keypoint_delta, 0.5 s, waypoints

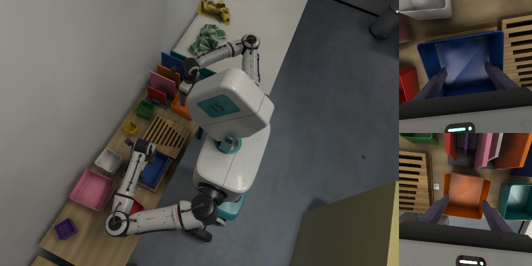R 57 1204 781, 0 100 0, 47 0 88, 91. L -129 1263 406, 0 100 1, 42 -1 91, 104. Base. Camera 2172, 9 90 43, 99 -10 0

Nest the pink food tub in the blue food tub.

R500500500 L495435497500499501500499501
